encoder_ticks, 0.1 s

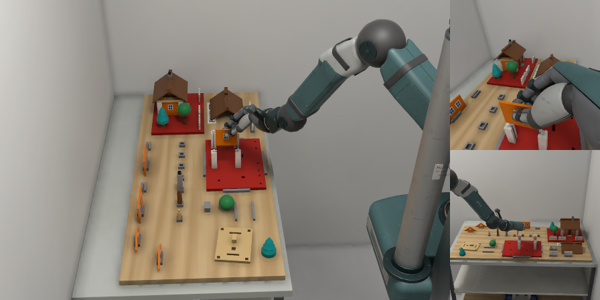R joints -42 49 100 -26 60, 554 490 156, 4 74 -68, 100 -4 2, 0, tips 15 39 124, 24 54 125, 7 54 125. Torso joints 687. Base. Camera -838 541 1118, 81 -2 -59, -3 -100 -1
1573,2602,3180,1747,2733,0,15,39,124,24,54,125,7,54,125,687,0,0,2048

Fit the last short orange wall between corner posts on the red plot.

1578,2633,3152,1749,2727,0,15,44,123,23,51,125,7,52,124,687,0,0,2048
